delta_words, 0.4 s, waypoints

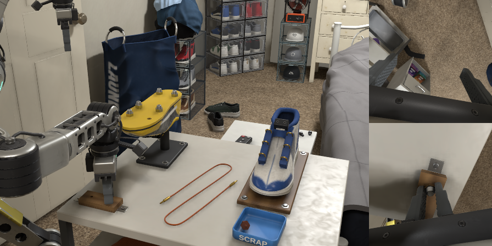R -186 604 937, 0 100 0, 11 0 -99, 17. L -401 374 1528, 0 100 0, -26 0 97, 110. Base. Camera 633, 0 40 92, 100 1 0

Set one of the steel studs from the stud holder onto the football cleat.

R up 14 close 17 L left 1 away 1 B500500500
